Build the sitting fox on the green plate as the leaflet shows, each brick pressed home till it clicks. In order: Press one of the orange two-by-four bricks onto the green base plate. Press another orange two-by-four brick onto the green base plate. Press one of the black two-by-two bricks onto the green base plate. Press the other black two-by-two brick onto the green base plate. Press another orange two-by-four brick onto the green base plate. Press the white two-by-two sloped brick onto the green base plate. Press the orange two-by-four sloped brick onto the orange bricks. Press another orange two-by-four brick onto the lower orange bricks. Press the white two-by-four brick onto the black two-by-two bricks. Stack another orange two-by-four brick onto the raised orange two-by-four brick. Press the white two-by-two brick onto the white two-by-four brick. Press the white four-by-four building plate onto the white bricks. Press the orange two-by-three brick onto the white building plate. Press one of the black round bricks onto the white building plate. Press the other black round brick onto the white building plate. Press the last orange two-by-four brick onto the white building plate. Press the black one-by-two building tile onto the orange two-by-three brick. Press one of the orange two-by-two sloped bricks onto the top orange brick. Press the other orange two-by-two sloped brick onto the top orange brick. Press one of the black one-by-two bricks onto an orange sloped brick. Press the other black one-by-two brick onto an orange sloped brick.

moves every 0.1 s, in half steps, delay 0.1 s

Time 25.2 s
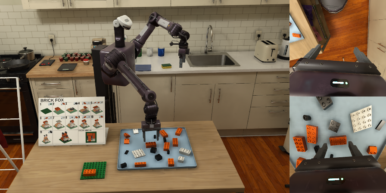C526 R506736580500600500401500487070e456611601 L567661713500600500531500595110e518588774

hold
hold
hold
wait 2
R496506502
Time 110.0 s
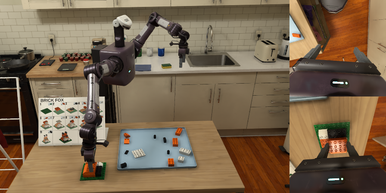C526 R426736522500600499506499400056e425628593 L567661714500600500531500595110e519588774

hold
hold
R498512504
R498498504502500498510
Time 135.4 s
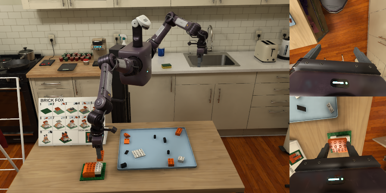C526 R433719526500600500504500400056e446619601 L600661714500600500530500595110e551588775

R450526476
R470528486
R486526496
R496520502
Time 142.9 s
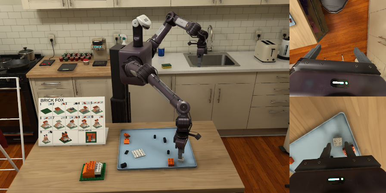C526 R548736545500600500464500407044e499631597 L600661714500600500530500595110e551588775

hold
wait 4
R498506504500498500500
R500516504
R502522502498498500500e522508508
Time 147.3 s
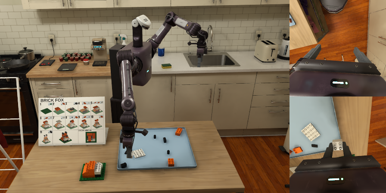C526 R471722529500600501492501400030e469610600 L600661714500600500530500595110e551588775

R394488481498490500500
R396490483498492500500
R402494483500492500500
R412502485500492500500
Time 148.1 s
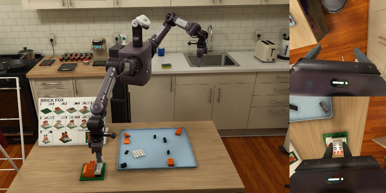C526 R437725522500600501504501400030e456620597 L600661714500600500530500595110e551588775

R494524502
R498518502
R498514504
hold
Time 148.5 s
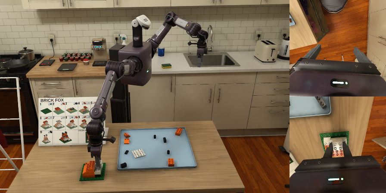C526 R435731522500600500505500400030e455625595 L600661715500600500530500595110e551588775

R498500502
hold
hold
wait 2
R500498502500500498500
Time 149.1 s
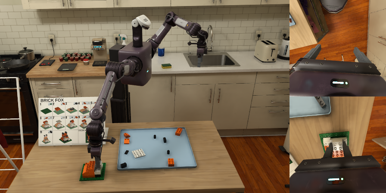C526 R435731522500600500505500400030e455625595 L600661714500600500530500595110e551588775

hold
R498498504
hold
hold
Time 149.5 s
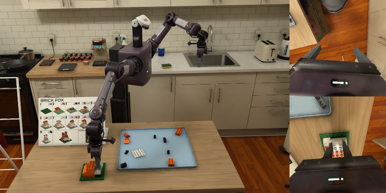C526 R435731522500600500505500400030e455625595 L600661714500600500530500595110e551588775

R496498500
R492500498
R492502500
R494502502
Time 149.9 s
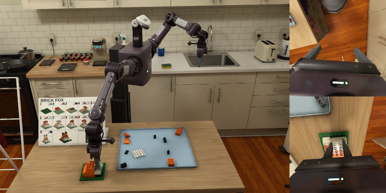C526 R434731522500600500505500400030e455626595 L600661714500600500530500595110e551588775

R496502502
R498504502
R498506502
R498508504
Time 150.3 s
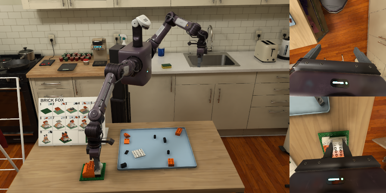C526 R434733521500600500505500400030e454628595 L600661714500600500530500595110e551588775

R500514504
R500522504
R498522504
hold
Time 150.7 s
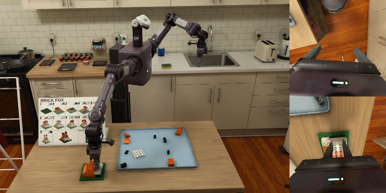C526 R434734521500600499505499400030e454629594 L600661715500600500530500595110e551588775

hold
hold
R498508504
R498498504502500500510
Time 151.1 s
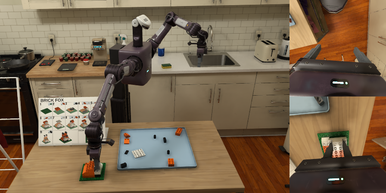C526 R434734521500600499505499400030e454629594 L600661715500600500530500595110e551588774

R498496504
hold
hold
hold
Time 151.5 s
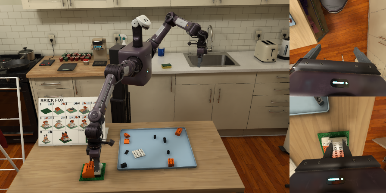C526 R434734521500600500505500400036e454628595 L600661714500600500530500595110e551588775

hold
R500496504
R500486502
R500470504
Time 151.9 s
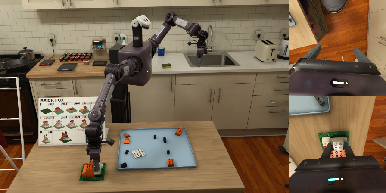C526 R434732521500600500505500400040e455627595 L600661714500600500530500595110e551588775

R508454510500498500500
R520446520500494500530
R544460538500490500500
R567480553500488500500
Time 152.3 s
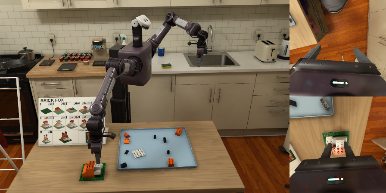C526 R439723526500600500509500400040e458616598 L600661715500600500530500595110e551588775

R579498565500486500500
R585506567500486500500
R585510567500486500500
R585510569500484498500
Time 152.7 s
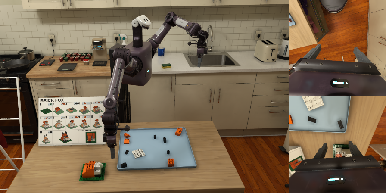C526 R455724538500600500518500402070e466607602 L600661715500600500530500595110e551588775

R585510569500484498500
R583510567502486500500
R581514565502488500500
R573520559500488500500e522492510
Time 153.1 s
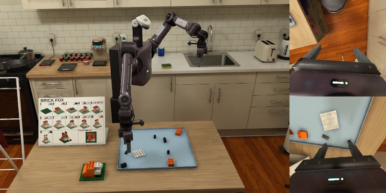C526 R476727554500600500530500405070e476599608 L600661715500600500530500595110e551588775

R560526549500488500500e504502498
R544532538500490498500e492514488
R524532522e484522480
R508528508500498500500e488524480
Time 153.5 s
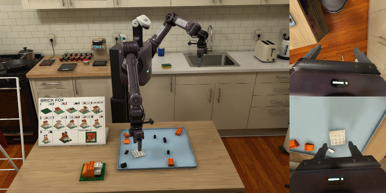C526 R486733562500600500537500407070e476600608 L600661715500600500530500595110e551588775

R500514502
R498504502
hold
hold
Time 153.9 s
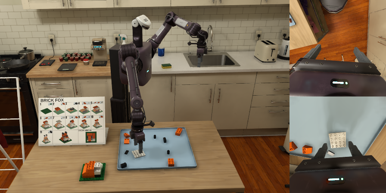C526 R487736562500600500537500407070e475602605 L600661714500600500530500595110e551588775

hold
hold
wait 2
R498506502
R498516502
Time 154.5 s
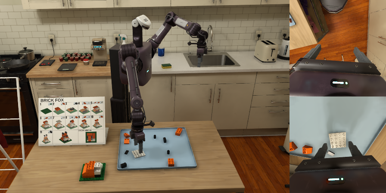C526 R487737562500600500537500407070e475603605 L600661714500600500530500595110e551588775

R498522500
R498524500
R498522502
R500516502
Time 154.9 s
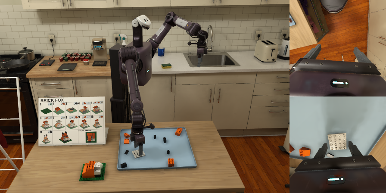C526 R487742561500600500537500407070e475607602 L600661714500600500530500595110e551588775

R500508504
hold
hold
R498498502500500500460
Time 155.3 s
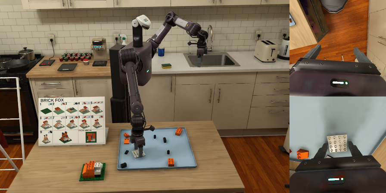C526 R487744561500600500537500407070e475608601 L600661715500600500530500595110e551588775

R498498502500500500460
R498498502500500500460
R498498502500500500460
R498498502500500500490
R500498504500500500490
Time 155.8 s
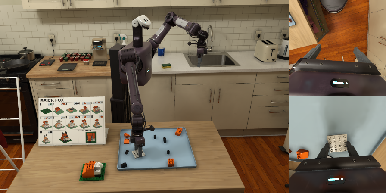C526 R487744561500600500537500407056e475608601 L600661714500600500530500595110e551588775

R500498504500500500490
hold
R498498502
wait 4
R498486502
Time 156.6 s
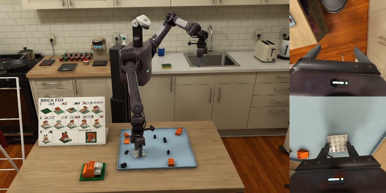C526 R487744561500600500537500407056e475608601 L600661714500600500530500595110e551588775

R498472502
R496450500500502498500
R490436496500504500500
R470436482500506500500
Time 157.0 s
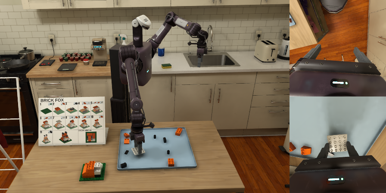C526 R486736561500600500536500407056e474604604 L600661714500600500530500595110e551588775

R446448467500510500500
R428464453500512500500
R417476445500514500500
R415482443500514500500
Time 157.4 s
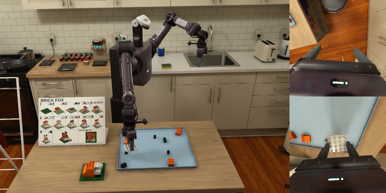C526 R474726553500600500529500404056e470599608 L600661715500600500530500595110e551588775

R415482443498512500500
R415480445498512500500
R415480445500514500500
R417480445500514500500
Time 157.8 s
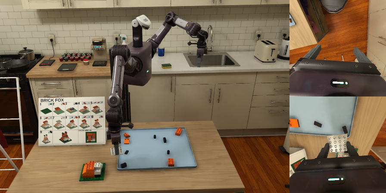C526 R455723539500600500519500402056e464603605 L600661714500600500530500595110e551588775

R417482445498512500500
R422488449498510500500
R430494455500510502500
R442504463500510502500
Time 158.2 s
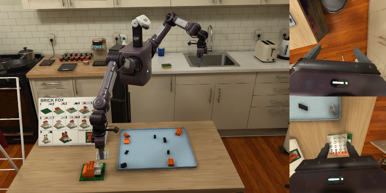C526 R436720526500600501509501400056e455615600 L600661714500600500530500595110e551588775

R456514470498508500500
R474520484498506500500
R488520496
R496516502
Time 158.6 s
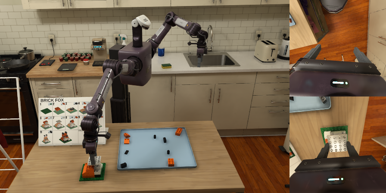C526 R430724522500600500505500400056e452622597 L600661714500600500530500595110e551588775

R500512502
R500506504
hold
R498498502
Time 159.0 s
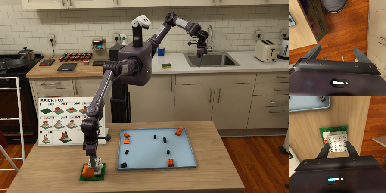C526 R430726522500600500505500400056e452624596 L600661714500600500530500595110e551588775

hold
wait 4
R498500502
R498502502
R498506502
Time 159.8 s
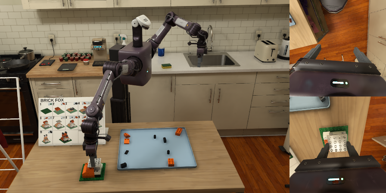C526 R430727521500600500505500400056e452625596 L600661714500600500530500595110e551588775

R498506502
R498506502
R498508502
R500514504
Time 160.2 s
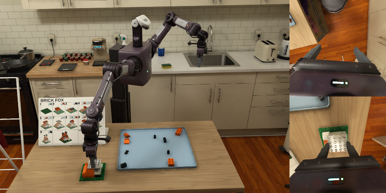C526 R430728521500600500505500400056e452626596 L600661714500600500530500595110e551588775

R498524504
R498528504
R500534504
R500538504
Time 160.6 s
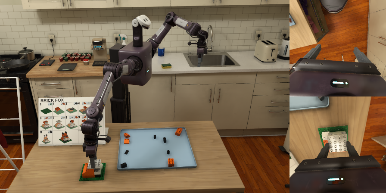C526 R430728521499600499505499400056e452628595 L600661715500600500530500595110e551588774

R498538504
R498542504
R498544504
R500544504
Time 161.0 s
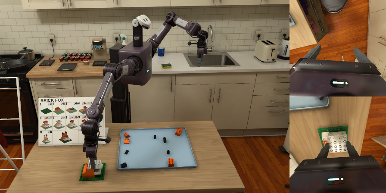C526 R430729521500600499505499400056e452629595 L600661716500600500530500595110e551588774

hold
hold
R498546504
R498548504
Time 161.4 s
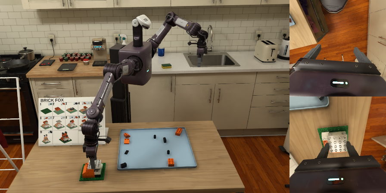C526 R430729521499600499505499400056e452629595 L600661716500600500530500595110e551588774

R498552504
hold
R500554504
hold
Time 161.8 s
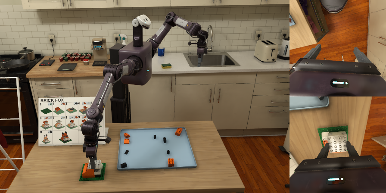C526 R430729521499600499505499400056e452630595 L600661716500600500530500595110e551588774

hold
R498526504
R498502504502500498510
R500496504502500498508
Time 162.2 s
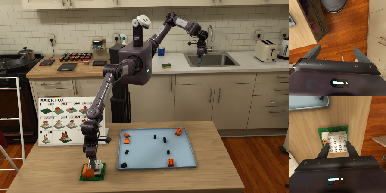C526 R430729521499600499505499400056e452629595 L600661716500600500530500595110e551588774

hold
hold
hold
hold
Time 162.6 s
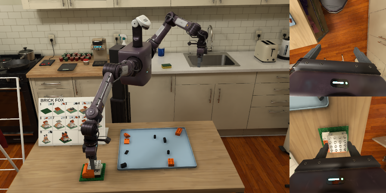C526 R430729521500600500505500400064e452627596 L600661714500600500530500595110e551588775

R498496502
R498486502
R502472502
R520460506
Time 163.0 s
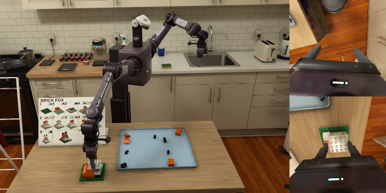C526 R430727521500600500505500400064e452625596 L600661714500600500530500595110e551588775

R544456512498502500490
R572470517
R594490521
R604502521
